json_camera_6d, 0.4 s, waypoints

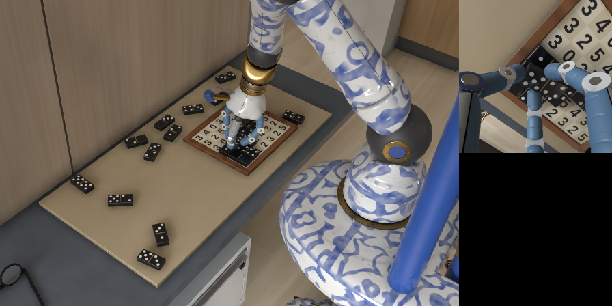R 13 -34 1408, -24 73 64, 37 -54 76, 27, tips 0 -21 146, 18 9 146, -20 10 146. Base. Camera 995, 5 -73 -68
{"arm": {"position": [0.013, -0.034, 1.408], "rotation": [-0.896, -0.421, 0.144, 0.373, -0.536, 0.757], "gripper": 0.027, "thumb": [0.000, -0.021, 0.146], "index": [0.018, 0.009, 0.146], "middle": [-0.020, 0.010, 0.146]}, "base": [0.000, 0.000, 0.000]}

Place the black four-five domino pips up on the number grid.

{"arm": {"position": [0.074, -0.069, 1.456], "rotation": [-0.759, -0.588, 0.280, 0.587, -0.431, 0.685], "gripper": 0.012, "thumb": [0.000, -0.018, 0.144], "index": [0.012, 0.006, 0.143], "middle": [-0.013, 0.008, 0.144]}, "base": [0.000, 0.000, 0.000]}
